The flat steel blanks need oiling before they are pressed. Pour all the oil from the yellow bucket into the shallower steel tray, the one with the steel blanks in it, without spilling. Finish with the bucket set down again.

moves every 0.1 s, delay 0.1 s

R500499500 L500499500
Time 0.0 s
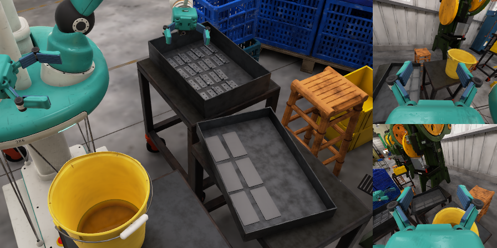C546 R439612388600507500498517402096e330563412 L500652478511507401401488488096e471581522

L499500496501501500500
L498501490502502500500
L495503478504505499500
L492506466506508498496
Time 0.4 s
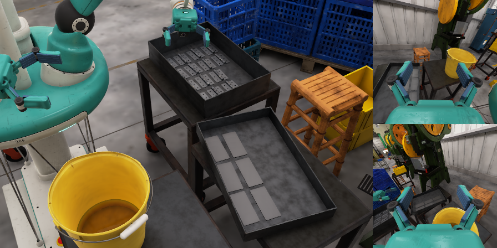C546 R439612388600507500498517402096e330563412 L499653473507510401401489491096e471580520

L490508456508510498500
L490509450509511498493
L489508448509512498500
L489508447509511498496
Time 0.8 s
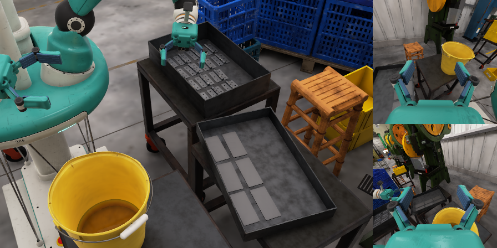C546 R439612388600507499498517402096e330563412 L495657452491522403401492507089e472578511

L489508447509511498500
L489508447509511498497
L490507448509511498500
L490507448509511498497
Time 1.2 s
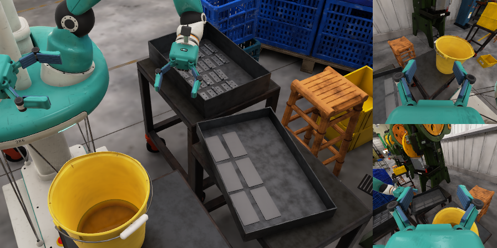C546 R439612388600507499498517402096e330563412 L491661429476535409403493523083e475577500

L490508447509511498500
L490508447509511498497
L489509447509511498500
L489509448509511497497
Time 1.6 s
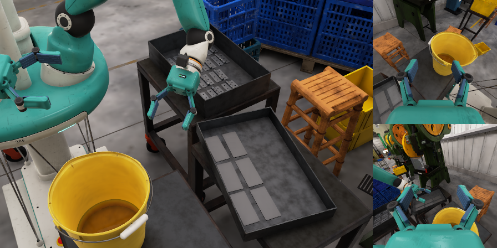C546 R439612388600507499498517402096e330563412 L487664409464546419407492537077e477580489

L489510448510512497500
L489511448510513498500
L488514449510513498500
L487516450511513497497
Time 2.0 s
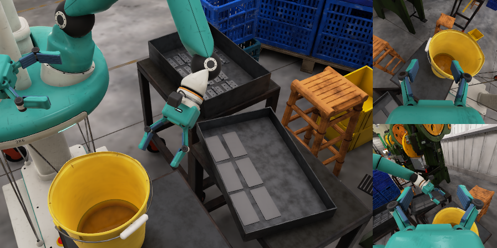C546 R439612388600507499498517402096e330563412 L482670383450559437417487554074e481589466

L487516455511513497500
L488516461510513497500
L491514471507509498500
L493510481503504499500
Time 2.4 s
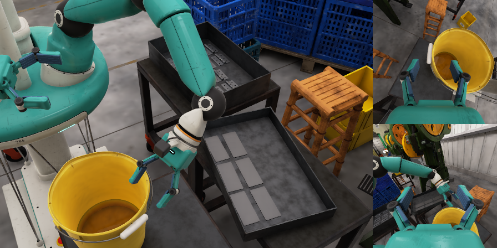C546 R439612387600507499498518402096e330563412 L477678366443569457427481566071e479603447

L496505491
hold
hold
L500499501500500500500
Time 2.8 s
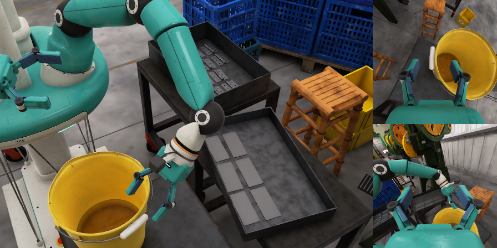C546 R439612388600507500498517402096e330563412 L476679364442570457428481566071e478605444

hold
L499499500
L497503498
L493509495
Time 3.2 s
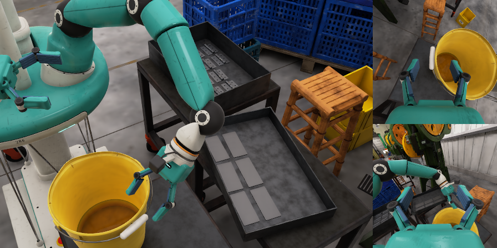C546 R439612388600507500498517402096e330563412 L476680363442570458428481567071e478605444

L489516493
L486520491500500500495
L487522492
L489521493500500500490
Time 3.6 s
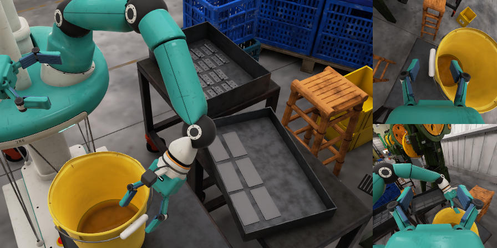C546 R439612387600507500498517402096e330563412 L471689360442570458428480567070e477610439

L492520495
L494517496499500500492
L495514497
L496510499
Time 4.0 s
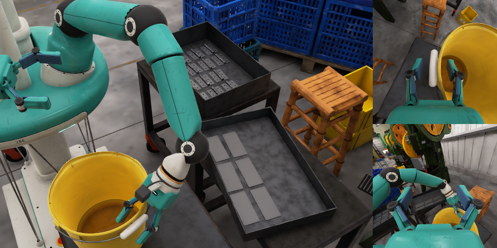C546 R439612387600507500498517402096e330563412 L468697358442569458428481567054e477615436

L499504500
hold
hold
L499499500500500500460
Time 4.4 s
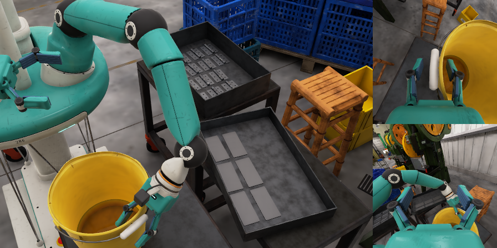C546 R439612388600507500498517402096e330563412 L468698358442569457428481567054e477616436

L499499500500500500460
L499499500500500500460
L500498501
L500498501500500500460
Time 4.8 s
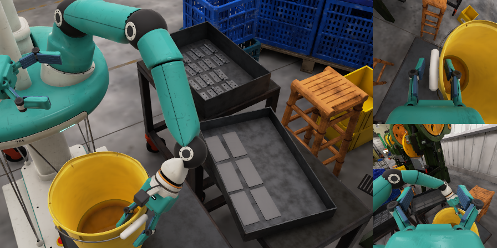C546 R439612388600507500498517402096e330563412 L467698358442569457428481567034e477616436

L501498500500500500466
hold
L501499500
hold
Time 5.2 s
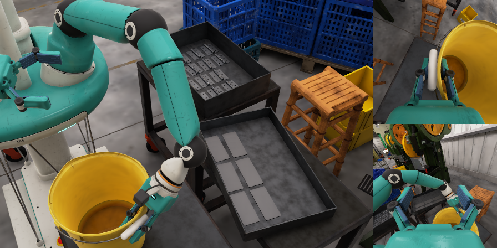C546 R439612388600507500498517402096e330563412 L467698358442569458428480567023e477616436

hold
L498496502498500498500
L495491505497500496500
L489484510494500493500
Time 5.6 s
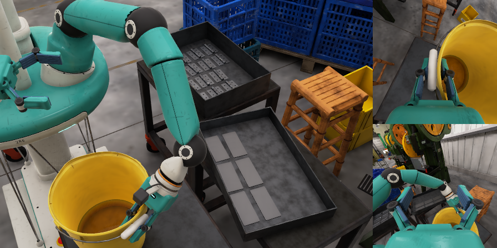C546 R439612387600507500498518402096e330563412 L467697358443570456428483567023e477613437

L483477515491500491500
L478474520489500489500
L476473522488500488500
L475475524488501488500
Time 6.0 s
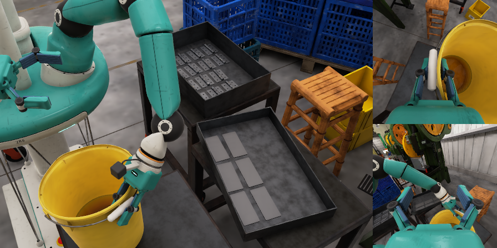C546 R439612387600507500499517402096e330563412 L458688366455571445426505567023e473595447

L475476524488501488500
L477477523489501488500
L480477522490501489500
L485475519490501490500
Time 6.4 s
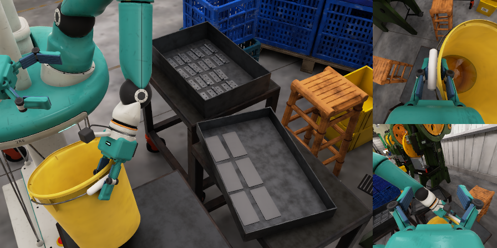C546 R439612387600507500499517402096e330564412 L448679376467569435430528565023e467581457

L490473515489500490500
L492475513492501493500
L495482509496501496500
L497489504498500498500
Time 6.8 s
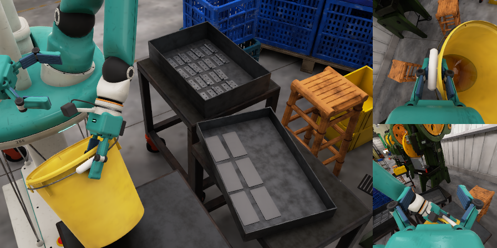C546 R439612388600507500498517402096e330563412 L446671381475564427435545561022e463574465

hold
hold
hold
L500496501500500501500
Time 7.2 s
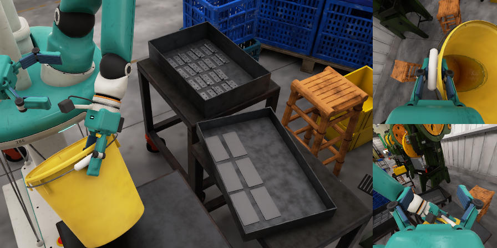C546 R439612387600507500498518402096e330563412 L445670381476563426435546561022e462574465

hold
L499497502501500501500
hold
hold
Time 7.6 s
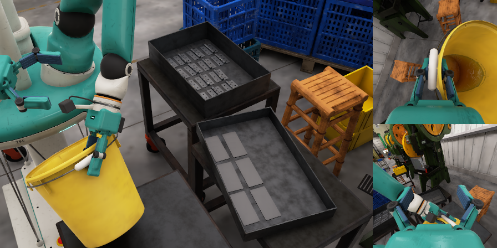C546 R439612387600507500498517402096e330563412 L445670381476564427435545561022e462574465

hold
hold
L503496504500499501500
L508495507500498501500
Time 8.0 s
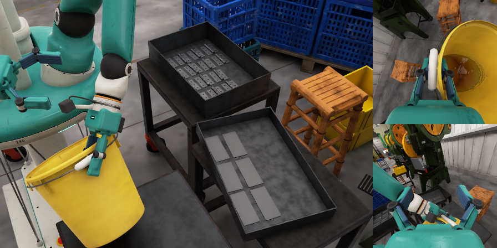C546 R439612387600507500498518402096e330563412 L446670381476563426434545560022e462574465

L517494512501496501500
L526493517501494500500
L536493522500493500500
L543492525500492500500
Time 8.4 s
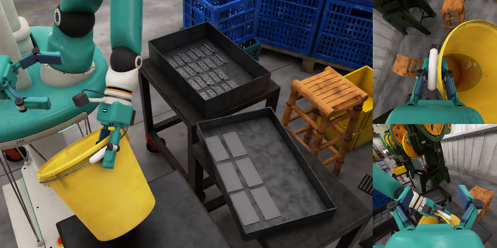C546 R439612387600507500498518402096e330563412 L457669388482563425430545555022e465572473

L547492526500491501500
L548493527501490501500
L548493527500491500500
L548493527500491500500
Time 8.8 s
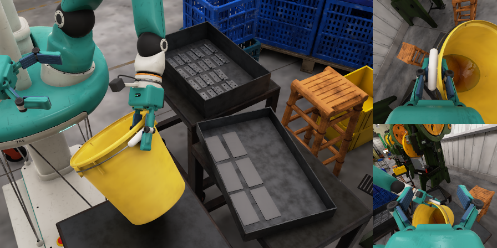C546 R439612387600507500498517402096e330563412 L478667399491564423423545546022e467572484

L548493527500491500500
L548493527500491500500
L548494527500491500500
L549494527500491500500
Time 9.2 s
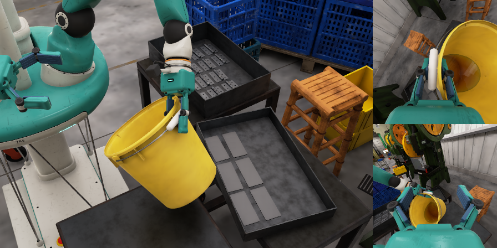C546 R439612387600507500498517402096e330563412 L499666411501563423418545536022e469572491

L549494528500492500500
L548494528500492501500
L548495527501492501500
L548495527500492500500
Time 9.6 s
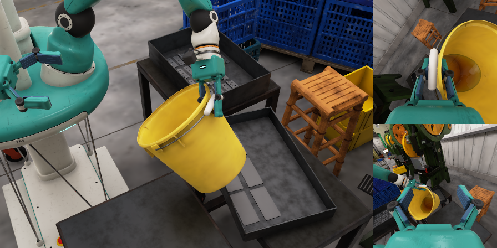C546 R439612388600507500498517402096e330563412 L520665422509564424414544527022e473575495

L548495527500491499500
L548495527500491499500
L548495528500492500500
L548494528499492499500
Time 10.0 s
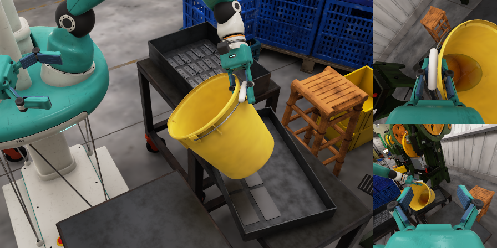C546 R439612387600507500498517402096e330563412 L541664434519564425412545516022e478581497

L548495528499492498500
L548494527500491497500
L548495527500491496500
L548495528500492495500
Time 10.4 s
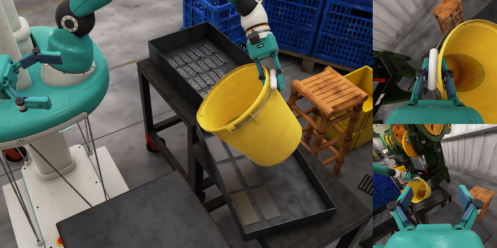C546 R439612387600507500498517402096e330563412 L562664446530562428413549506022e485588499

L549495528500492495500
L549494528500491495500
L549494527500491494500
L547494527500491492500
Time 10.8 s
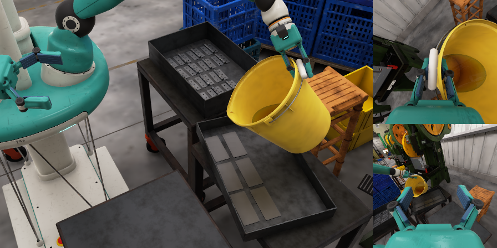C546 R439612387600507500498517402096e330563412 L583664458543560432417555496022e493600501

L542495524501492490500
L534495519501494488500
L516495509501498487500
L499495500501501488500
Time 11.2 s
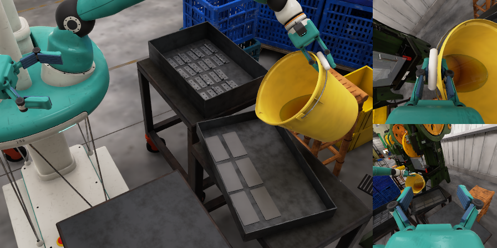C546 R440612388600507500498517402096e330563412 L598665465557552436427568491022e497608503

L489496496501503491500
L487495495501503492500
L489496496501503493500
L490496497501503493500
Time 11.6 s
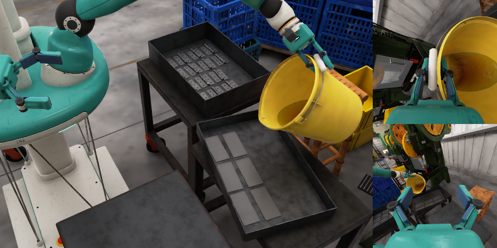C546 R439612387600507500498517402096e330563412 L593666463560547435435576495022e495604503

L489496497500503493500
R498498501 L489496498500502493500
L489497497500503494500
L490497497500503493500
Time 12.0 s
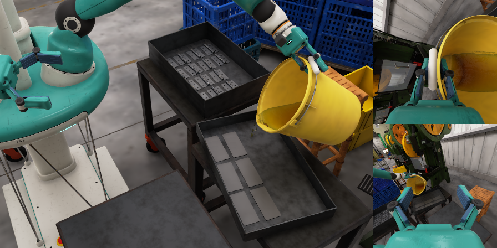C546 R439612388600507500498517402096e330563412 L589666462561542433441581498022e494602503

L489497498499503493500
L488497498499503493500
L488497498500502493500
L488497498500502493500
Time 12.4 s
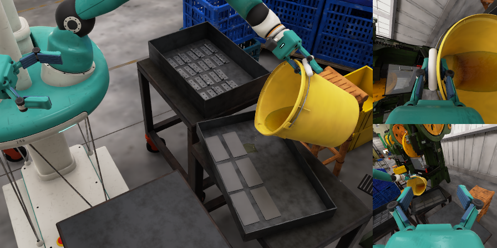C546 R439612388600507500498517402096e330563412 L585667460562537431449586500023e493600504

L488498498499503493500
L489498499499503492500
L489498499500503493500
L488498499500503493500
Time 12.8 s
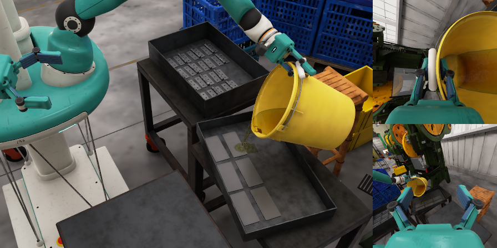C546 R439612388600507500498517402096e330563412 L581668459562531428456590502023e492600505

L487498499499503493500
L488499500499502493500
L488499500499502493500
L487499499499503493500
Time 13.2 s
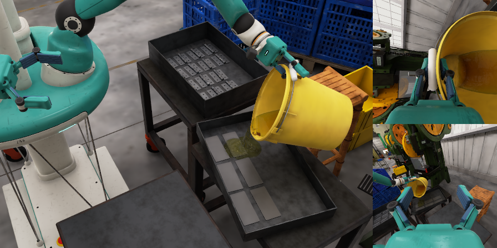C546 R439612388600507500498517402096e330563412 L576669459562526426464593503023e492600506

L487498500499503493500
L488498500499503493500
L487498500499503493500
L486498500499503493500
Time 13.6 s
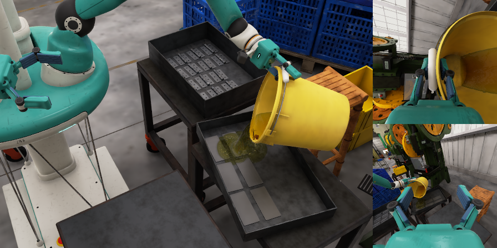C546 R439612388600507500498517402096e330563412 L571670458561520423473596503023e492600507

L485497501498503492500
L483496502498504491500
L481497502498504490500
L480497502498504490500
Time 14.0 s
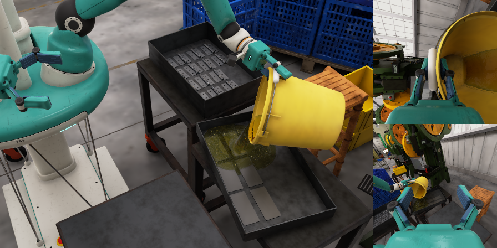C546 R439612388600507500498517402096e330563412 L564670459559512420484599503023e493601508

L478496503498505489500
L475496505497506487500
L472497506496506486500
L471498508496506486500
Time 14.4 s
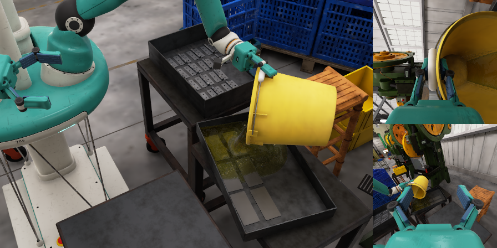C546 R439612388600507500498517402096e330563412 L554670461553500416501600500023e493604512

L470499509496507485500
L471500511495507485500
L474500510495506487500
L478501509496506489500
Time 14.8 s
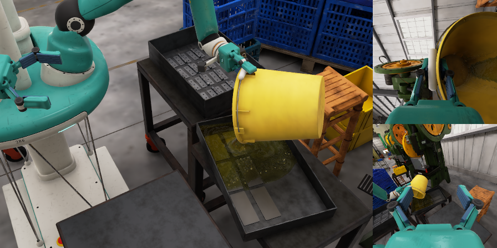C546 R439612388600507500498517402096e330563412 L542670465544485411520598493023e495610516

L485501507497504491500
L491500504498502494500
L495499502
L498498501499501499500
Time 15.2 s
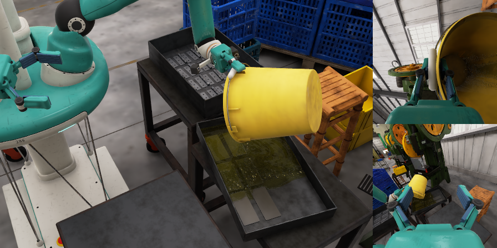C546 R439612388600507500498517402096e330563412 L537671467539480410528596490023e495613518

L500498500
hold
hold
hold
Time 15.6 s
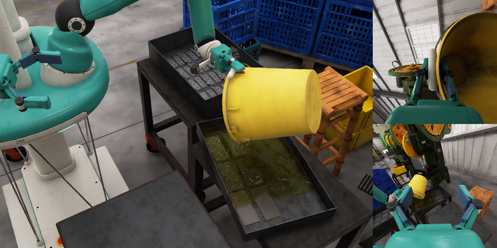C546 R439612388600507500498517402096e330563412 L537671467538479410527596490023e495613518

L499497500
L499496500
hold
hold
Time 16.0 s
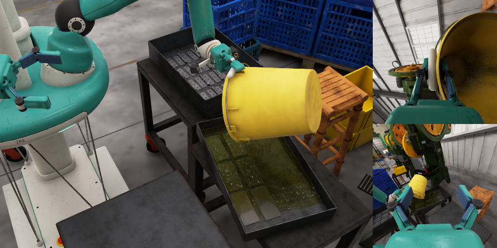C546 R439612388600507500498517402096e330563412 L537670466538479410527596490023e495613518

hold
hold
hold
hold
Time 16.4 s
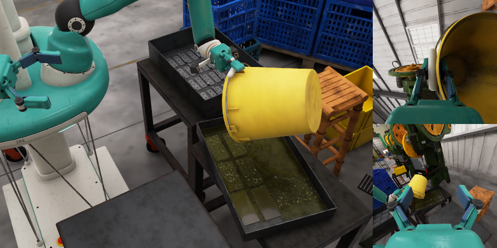C546 R439612388600507500498517402096e330563412 L537670466538479410527596490023e495613518

hold
hold
hold
hold
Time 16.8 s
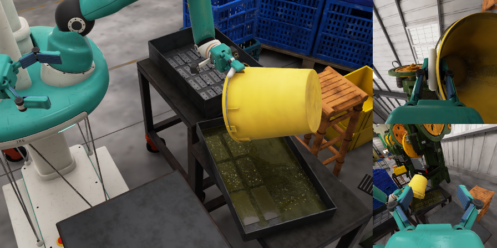C546 R439612388600507500498517402096e330563412 L537670466538479410527596490023e495613518

hold
hold
hold
hold
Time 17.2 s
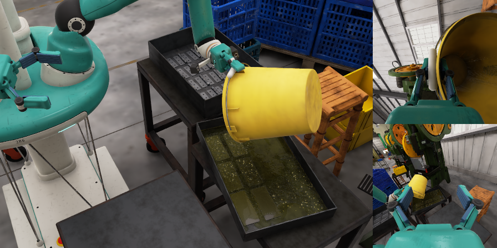C546 R439612388600507500498517402096e330563412 L537670466538479410527596490023e495613518

hold
hold
hold
hold
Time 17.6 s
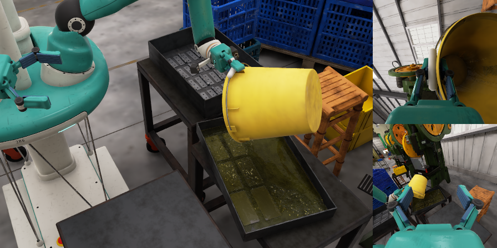C546 R439612388600507500498517402096e330563412 L537670466538479410527596490023e495613518

hold
hold
hold
hold
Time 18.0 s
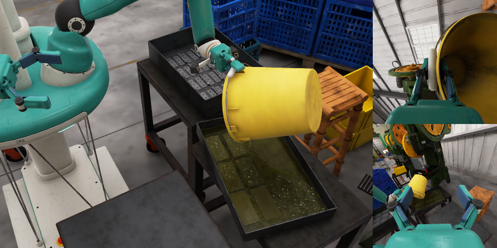C546 R439612388600507500498517402096e330563412 L537670466538479410527596490023e495613518

hold
hold
hold
L503496499500500501500
